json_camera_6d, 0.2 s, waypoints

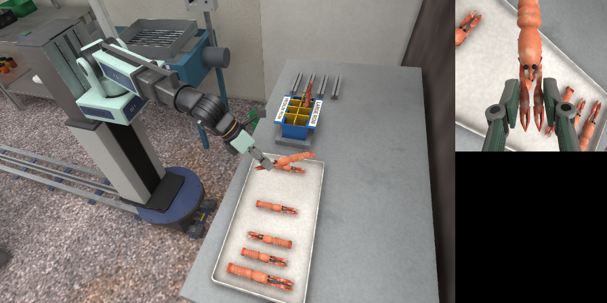R 112 33 809, 71 62 35, 19 31 -93, 25. Base. Camera 799, -15 -67 -73
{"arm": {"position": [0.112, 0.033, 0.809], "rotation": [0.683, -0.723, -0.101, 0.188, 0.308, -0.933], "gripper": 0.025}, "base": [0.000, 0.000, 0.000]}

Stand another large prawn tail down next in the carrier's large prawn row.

{"arm": {"position": [0.130, -0.029, 0.800], "rotation": [0.551, -0.794, 0.257, 0.406, -0.015, -0.914], "gripper": 0.022}, "base": [0.000, 0.000, 0.000]}
